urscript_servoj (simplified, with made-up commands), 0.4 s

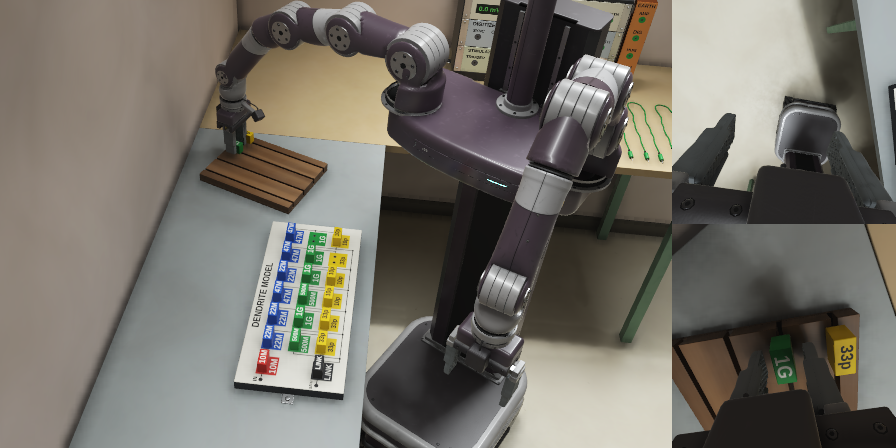R joints 88 89 4 49 0 38 -8, 78 -698 45, 0 1 -100, -99 -16 0, 38. L joints 7 38 26 79 0 37 -7, 503 242 246, 0 0 -100, 0 -100 0, 94. Torso joints 838. Base. Camera 1270 464 1270, -61 -42 -67, -60 80 4
right: servoj([1.5379, 1.5478, 0.0741, 0.8574, 0.0046, 0.6684, -0.1329])
right: rq_move(152)
left: servoj([0.1222, 0.6630, 0.4489, 1.3851, 0.0012, 0.6460, -0.1232])
left: rq_move(0)
set_torso([0.838])
set_base([0.000, 0.000, 0.0000])

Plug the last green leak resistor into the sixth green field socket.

right: servoj([1.5367, 1.5516, 0.0720, 0.8529, 0.0031, 0.6721, -0.1306])
right: rq_move(255)
set_base([0.000, 0.000, 0.0001])
